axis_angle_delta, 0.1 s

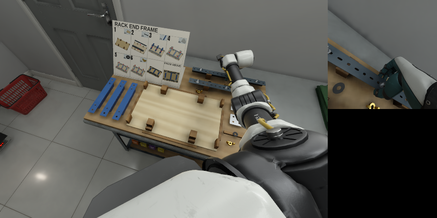R 483 -664 60, 0 0 -100, 73 -69 0, 27, tips 15 8 124, 21 50 123, 4 50 117, -13 74 122, -27 76 109. Base. Head -26 57. Camera 54 -36 709, 48 -23 -84, -44 -90 0

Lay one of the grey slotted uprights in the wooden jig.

position: 0.1 -0.1 0.6; rotation: 0.18 0.36 -0.92 0.3; gripper: 1.5; thumb: 0.1 0.4 0.0; index: -0.1 -0.6 -0.4; middle: 0.1 -1.2 -0.6; ring: 0.0 0.0 0.0; little: 0.0 0.0 0.0
base: 0.0 0.0 0.0
